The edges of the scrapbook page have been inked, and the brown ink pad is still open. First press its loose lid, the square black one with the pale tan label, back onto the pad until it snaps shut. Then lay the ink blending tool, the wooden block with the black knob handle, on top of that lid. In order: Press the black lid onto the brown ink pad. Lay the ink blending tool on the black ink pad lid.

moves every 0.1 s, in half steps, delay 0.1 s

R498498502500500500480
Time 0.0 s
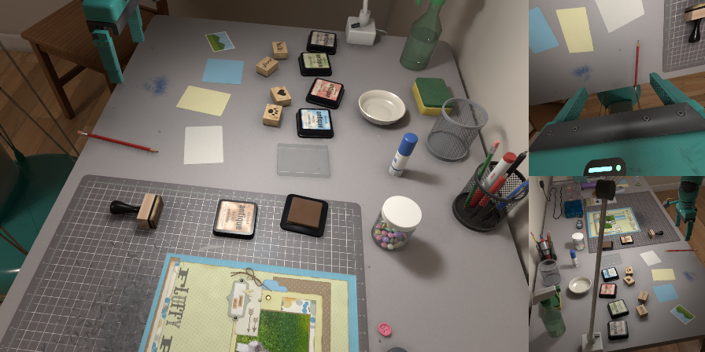C551 R447607403500600500489500401110e406550367

R511504485500500494500e492512492
R534512460497500486500e485522483
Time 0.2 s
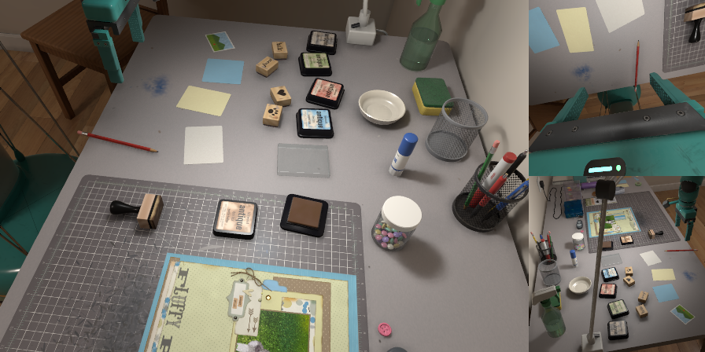C551 R447607403500600500489500401110e406549367

R553518437497500478500e479536477
R565522423497500472500e473542473
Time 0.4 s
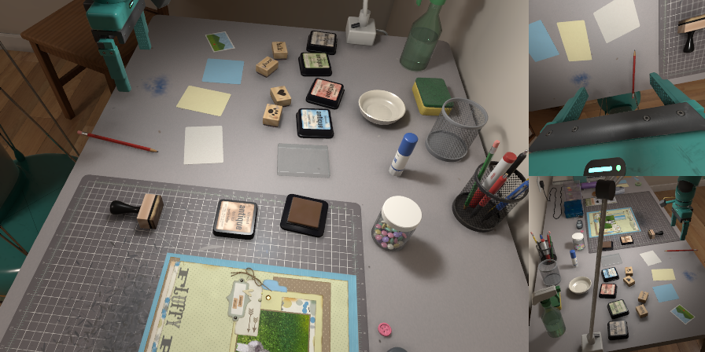C551 R453609395509600499489500401110e404554365

R570524417497500468500e469542471
R574524414494500466500e469540473
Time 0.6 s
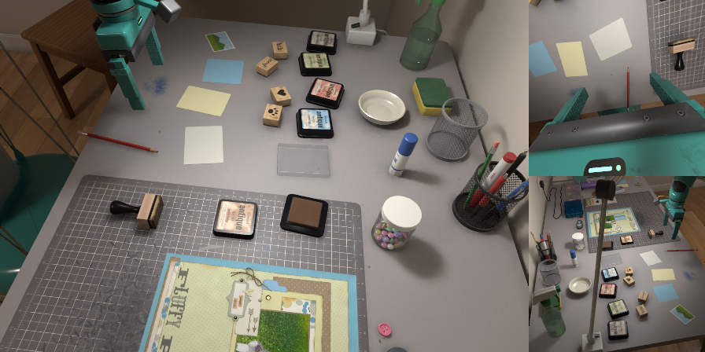C551 R461612386519598498489501401107e401558362

R574522414494500464500e471542477
R572520415494500464500
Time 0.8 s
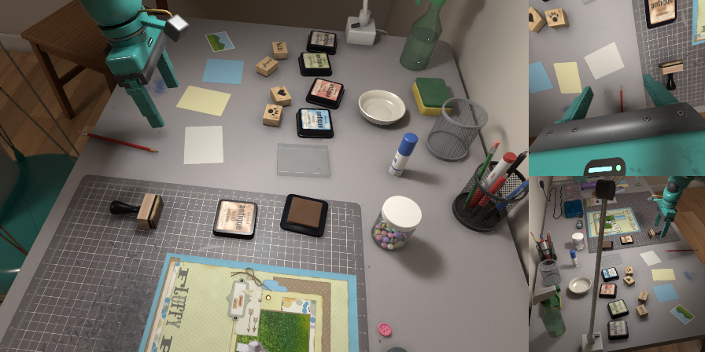C551 R467615379527596497489500401090e400560361

R572520415494500464500
R572520413494500466500e485534483
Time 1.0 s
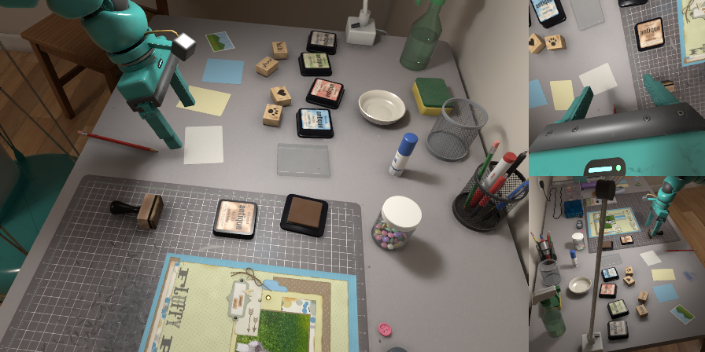C551 R475617370538592496489500401090e398564359

R572518413496500466500e491540486
R572518415496500464500
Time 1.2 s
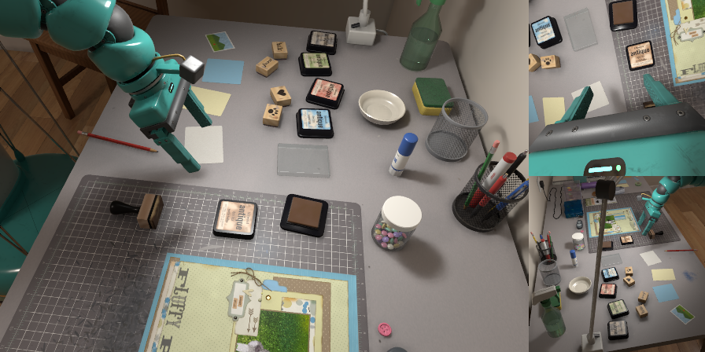C551 R485620359551586495489501401090e397569356

R563516423495502468500
R551510436495502472500
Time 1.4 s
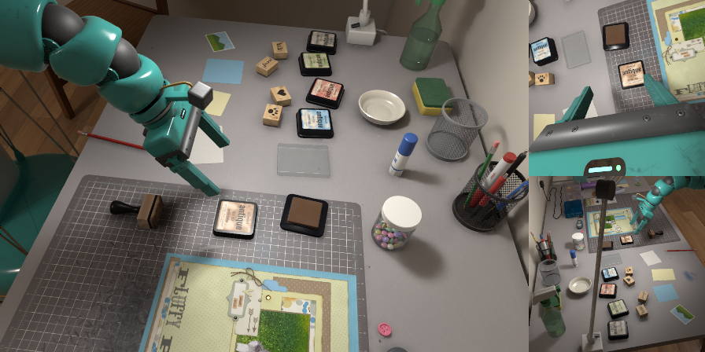C551 R491622352558581495489501401090e397571356

R534504460495500480500
R515500483
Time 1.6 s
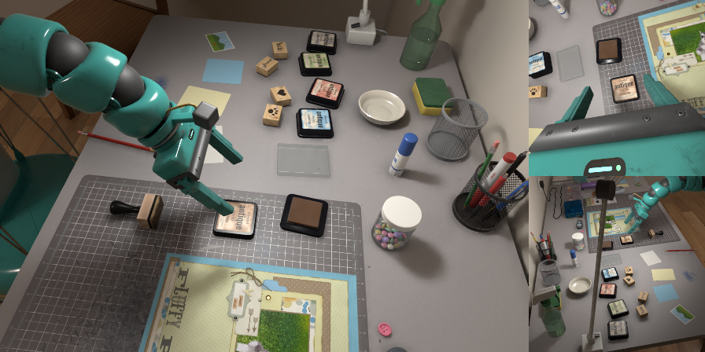C551 R496624345565576493489501401090e399574355

hold
hold
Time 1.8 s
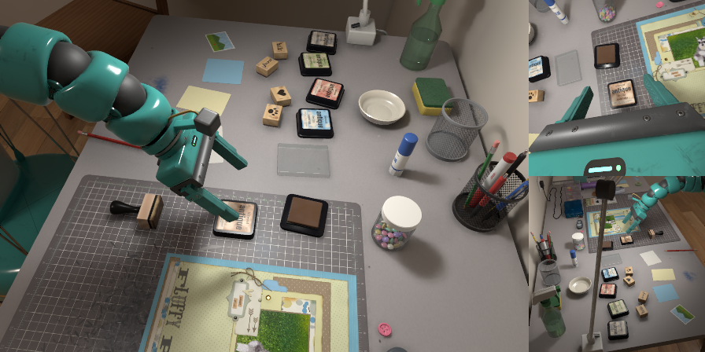C551 R497624344566575493489500401090e399574355

hold
hold
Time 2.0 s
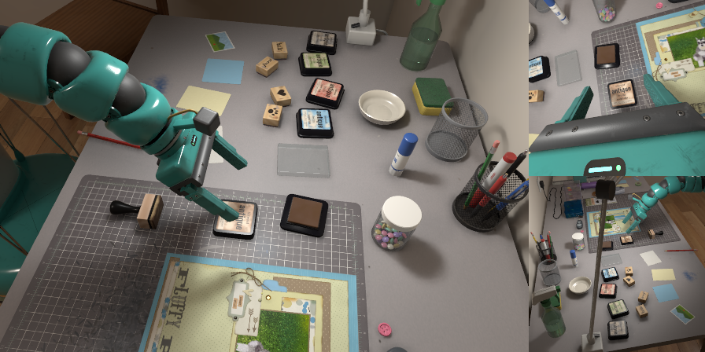C551 R497624344566575492489500401090e399574355

R500496502500500498500
R500494504
R498494504
hold
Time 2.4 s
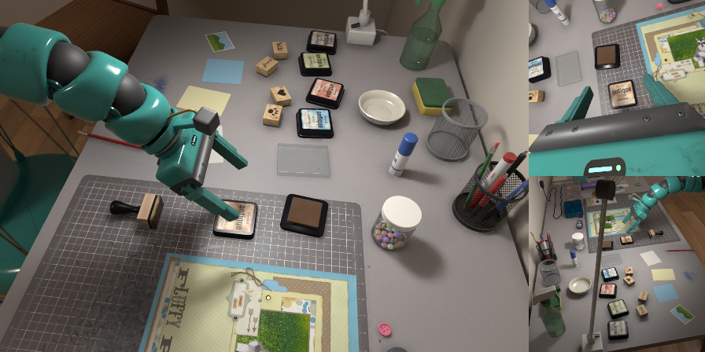C551 R497624345566574493489500401090e398574355

hold
hold
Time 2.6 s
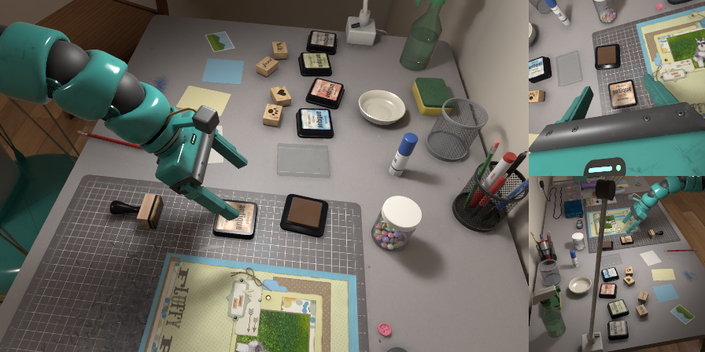C551 R497623345566574492489500401090e398574355

R500502502
R498518502e502518502
R498534502e502534500
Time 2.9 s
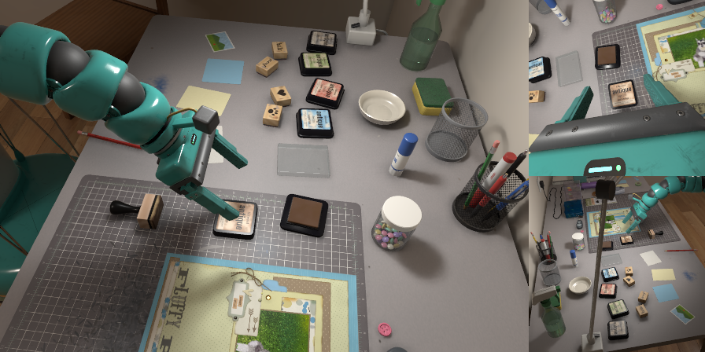C551 R497624345567574493489500401090e398575356

R498542502e500546500
R500538502e502544500
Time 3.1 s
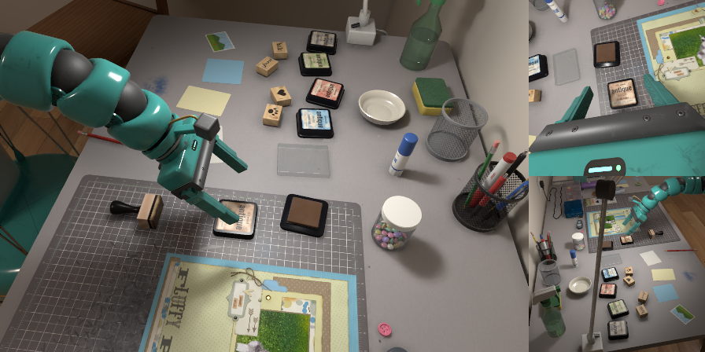C551 R497628345566574492489500401090e398578356

R498528502e502536498
R498512502e500518498
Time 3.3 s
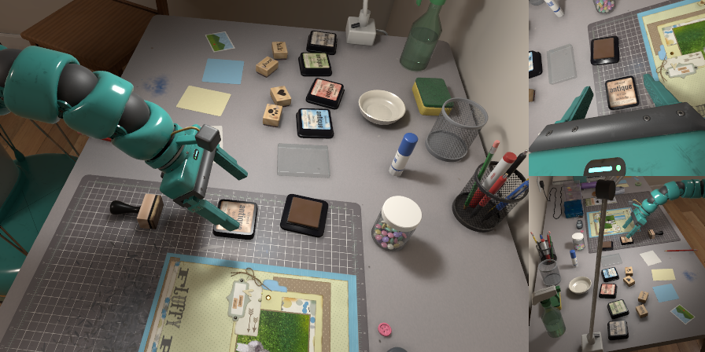C551 R497632345567574493489500401090e398583356

hold
hold
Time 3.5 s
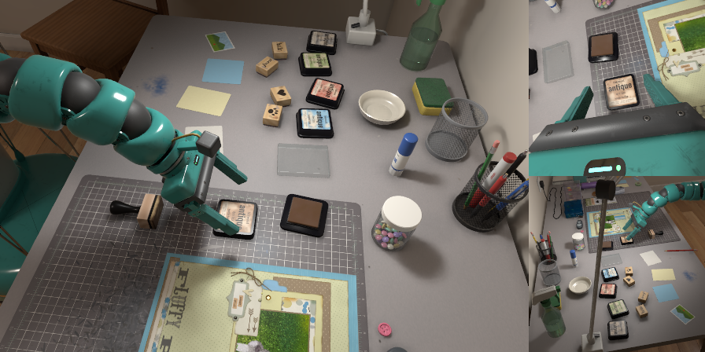C551 R497634345566574492489500401090e398585355

R498500502
hold
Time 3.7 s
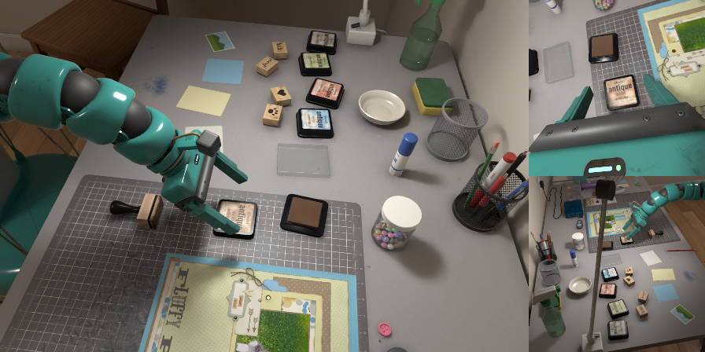C551 R497634345567574493489500401090e398585355

R498502500
R498518500
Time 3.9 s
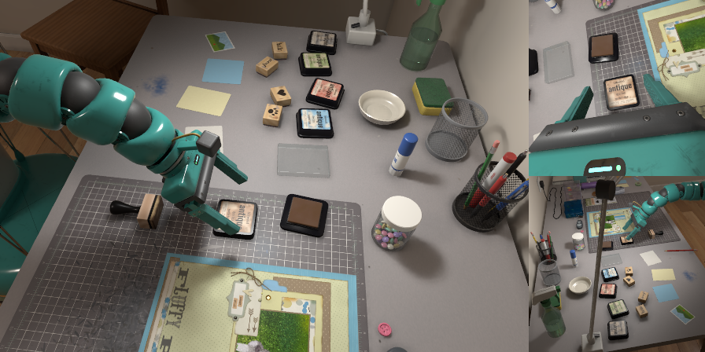C551 R497634345567574493489500401090e398585355

R498536500
R498542500
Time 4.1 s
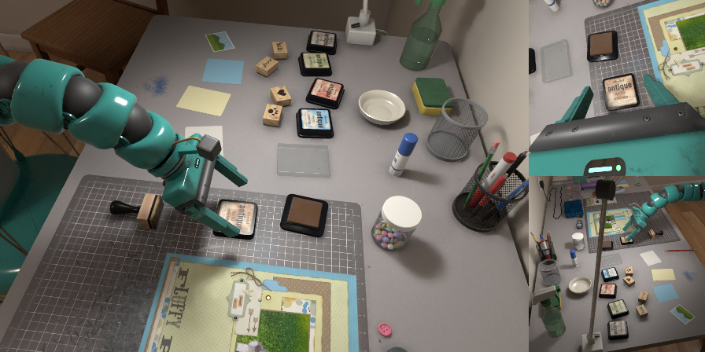C551 R497637345567574493489500401090e398586356

R498538502
R498522504
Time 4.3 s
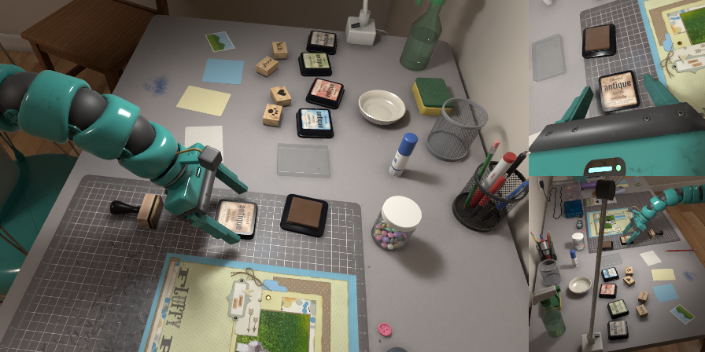C551 R497642344567574493489500401090e399588357

hold
hold
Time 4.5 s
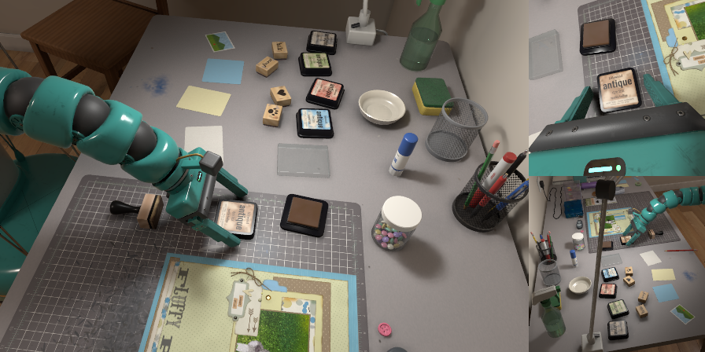C551 R497644345567574493489500401090e399590358

hold
R498498500500502500460
R498498500500502500460
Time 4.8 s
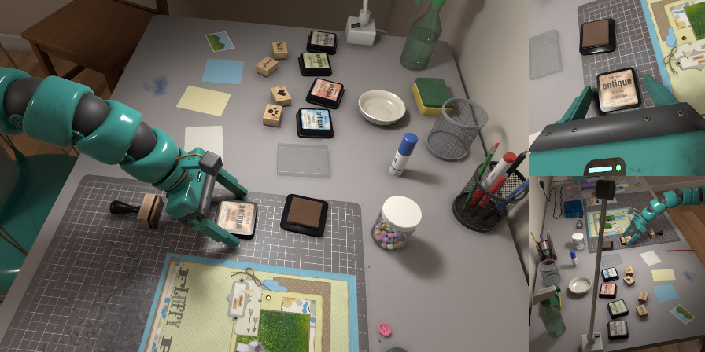C551 R497644344567574493489500401090e399590358

R498498502500500500460
hold
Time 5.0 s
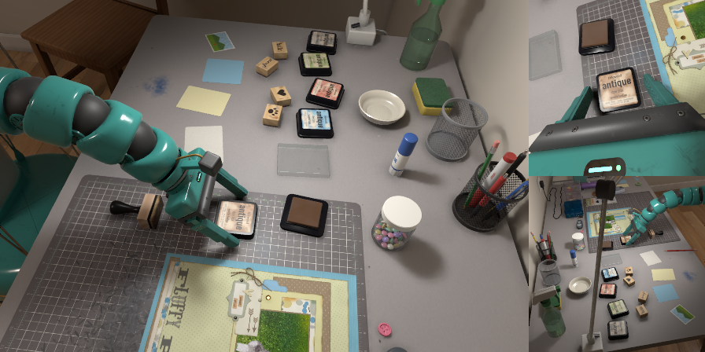C551 R497644344566574492488500401088e399590358

R500498502500500500460
R500498502500500500490
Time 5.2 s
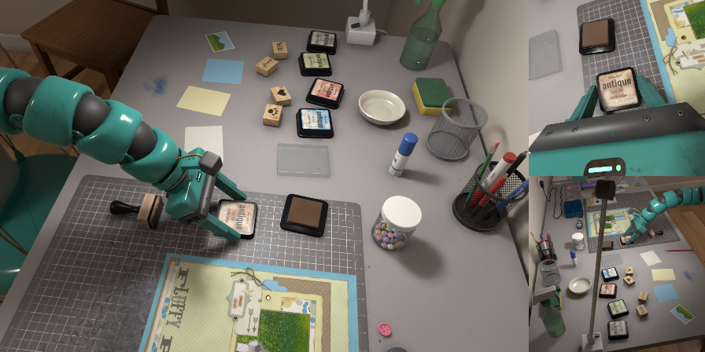C551 R497644344566574492488500401068e399590358

R500494502500500500490
R506474502500502500490
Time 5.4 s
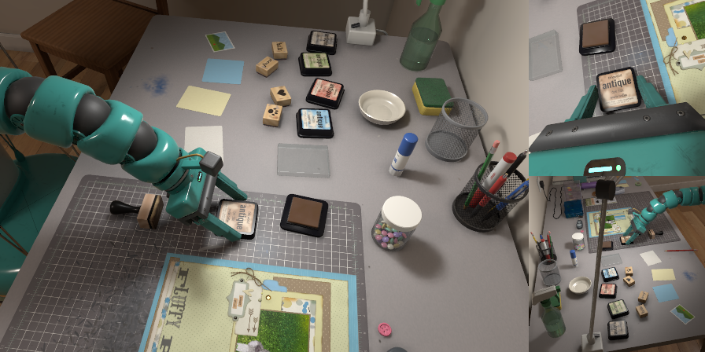C551 R497644345566574492488500401068e399590358

R520456501
R552460504500506500500
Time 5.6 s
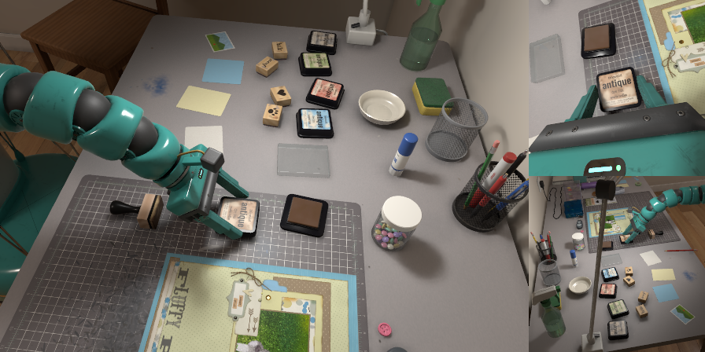C551 R498641344566574492487500401068e400589358

R580478506498512500500
R585490510498514500500
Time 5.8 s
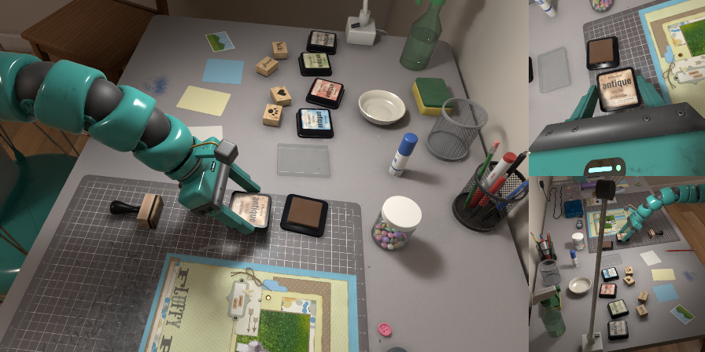C551 R505637344566574491485501401068e405586360

R574494509498512500500
R566496507498512500500e588464550
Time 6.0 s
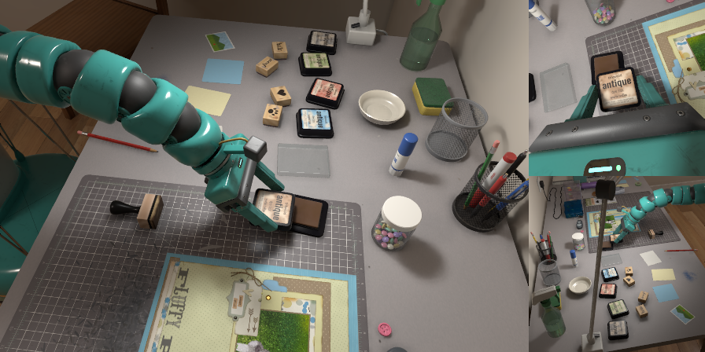C551 R516637345566574487480501402068e421580369

R558500507498510500500e582462538
R551500510498508500500e573454531
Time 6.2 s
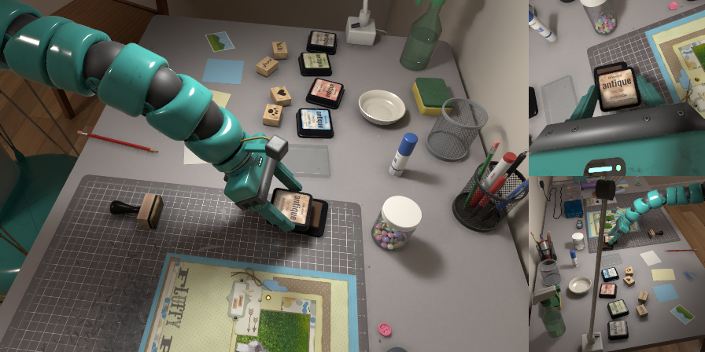C551 R521637345565574485477501403068e425578371

R528498509
hold
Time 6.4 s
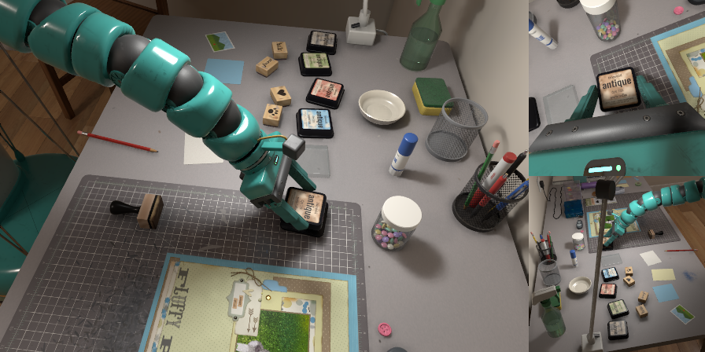C551 R527637346565574483475500403068e433574375

R498494502
hold
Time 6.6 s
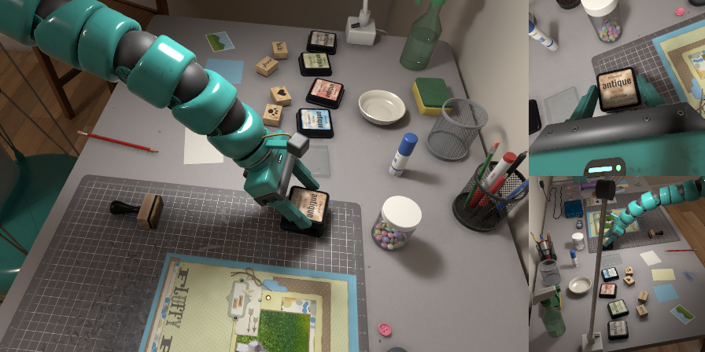C551 R527638347565574483474500403068e435572376

hold
R500500504
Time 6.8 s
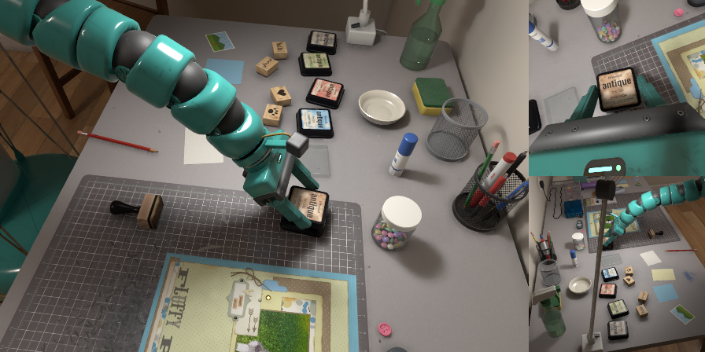C551 R527637346565574483474500403068e435572376

R498506504500498500500
R498512504
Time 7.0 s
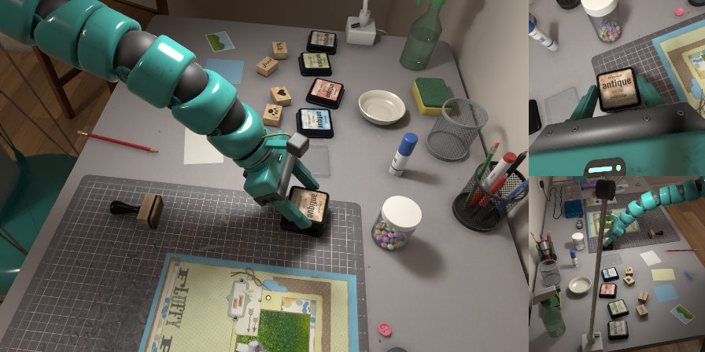C551 R527638347565574483474500403068e435572376

R498514502500498498500
R498512502
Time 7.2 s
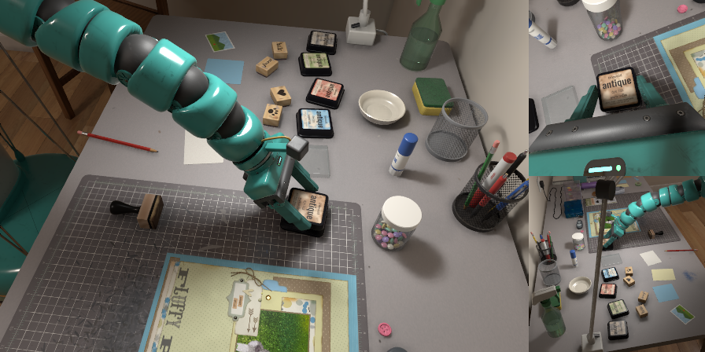C551 R527639347565574483475500403068e435572376

R496514502
R496514502
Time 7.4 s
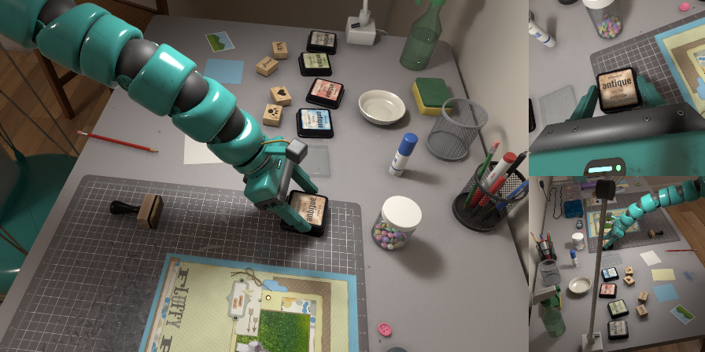C551 R527641347565574484476500403068e435573375

R496514500
R496514502500500502500
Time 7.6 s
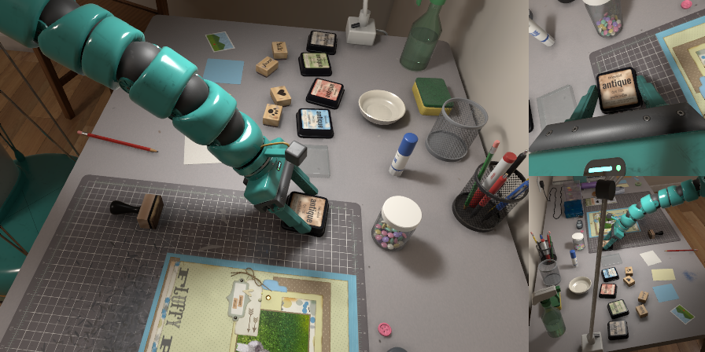C551 R527642347566573484476500403068e436573375

R496514502
hold
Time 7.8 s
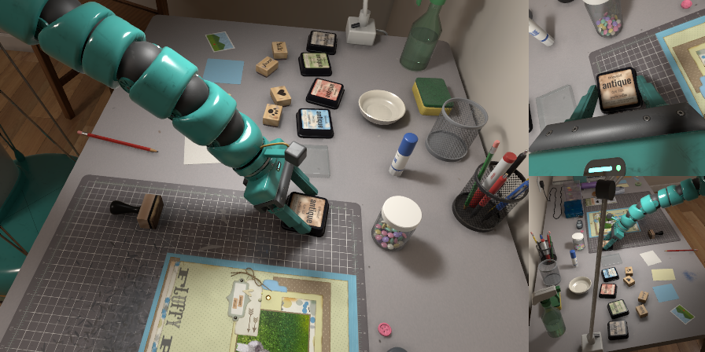C551 R527642347566574483475500403068e437572375

R496506502
R496498502
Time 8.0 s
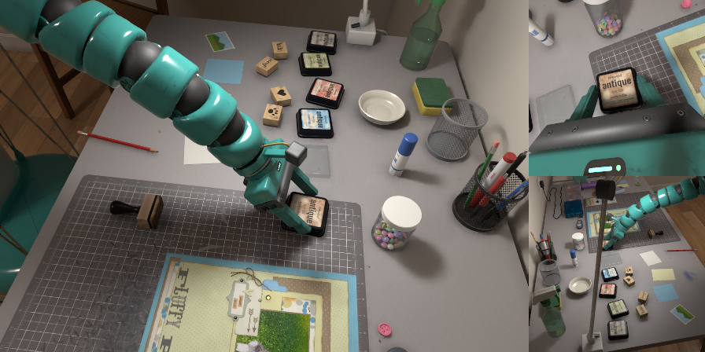C551 R527642347566574483476500403068e437571375

R496490502
R496484502
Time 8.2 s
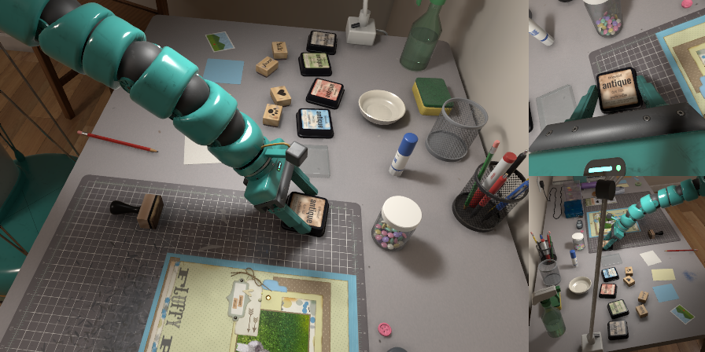C551 R527642347565574484476500403068e437572375

R496484502
hold
